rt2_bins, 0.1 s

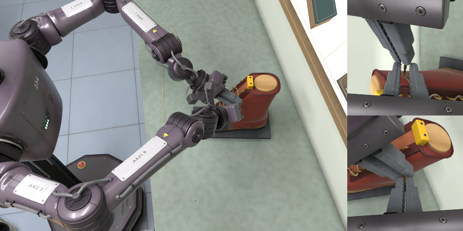R 706 13 263, 53 57 -62, 83 -20 52, 2. L 711 40 254, 82 -33 -47, -49 4 -87, 12. Base. Camera 565 -500 1103, -5 51 -86, 100 -3 -8

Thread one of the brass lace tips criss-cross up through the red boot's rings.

0 128 128 128 128 128 128 254 128 128 128 128 128 128 229 128 128 128
